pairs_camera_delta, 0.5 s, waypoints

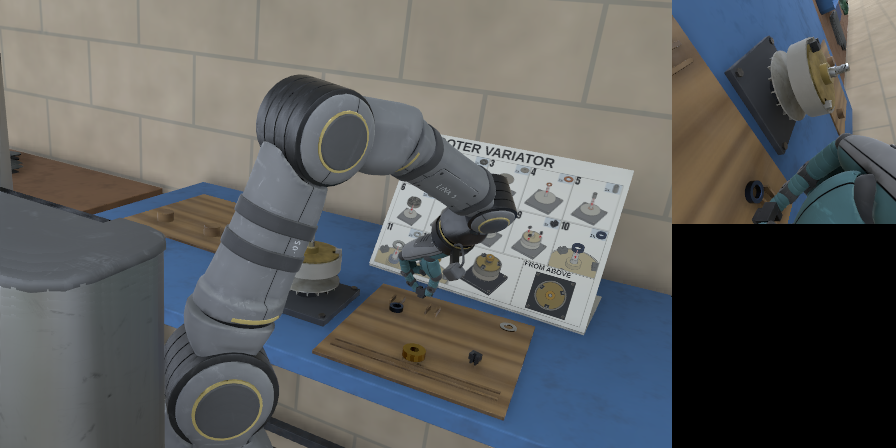R 136 101 910, 15 80 58, -78 -27 57, 4, tips 13 28 104, 13 51 105, 6 37 53. Base. Camera 456, 9 -94 -32

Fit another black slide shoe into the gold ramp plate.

position x=-96 y=-63 z=+43 rotation rx=-3.2 ry=+31.2 rz=+10.9 grip=-4 thumb thumb_x=+1 thumb_y=+13 thumb_z=-4 index index_x=+2 index_y=-12 index_z=-4 middle middle_x=+0 middle_y=+0 middle_z=+0 | base forward=+0 left=+0 turn_left=+0.0
